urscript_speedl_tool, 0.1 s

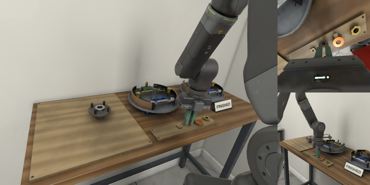R 237 370 533, 0 100 0, 100 0 5, 9. Base. Camera 386, 4 43 90, 100 -9 0

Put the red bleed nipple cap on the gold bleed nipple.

speedl(in_tool([0.015, -0.009, -0.076, 0.00, 0.00, 0.00]), a=5)
rq_move(254)
set_base([0.000, 0.000, 0.00])
